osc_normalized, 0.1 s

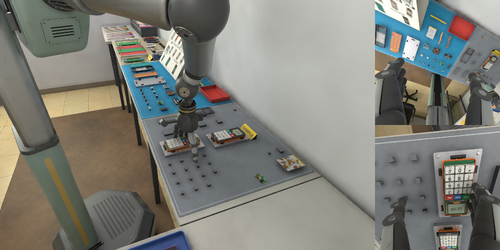R 301 -384 37, 1 0 -100, 34 94 0, 126, tips 0 -75 145, 23 75 146, 0 75 146, -23 74 147. L 595 52 429, 0 0 -100, 0 -100 0, 126, tips 0 76 145, 23 -74 147, 0 -74 147, -23 -74 147. Base. Camera -113 -866 557, 54 63 -56, 76 -65 0

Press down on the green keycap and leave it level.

[0.003, 0.007, 0.004, 0.000, 0.000, 0.000, -1.00, 0.000, 0.000, 0.000, 0.000, 0.000, 0.000, 0.000, 0.000, 0.000, 0.000, 0.000, 0.000, 0.000, 0.000, 0.000, 0.000, 0.000, 0.000, -1.00, 0.000, 0.000, 0.000, 0.000, 0.000, 0.000, 0.000, 0.000, 0.000, 0.000, 0.000, 0.000, 0.000, 0.000, 0.000]
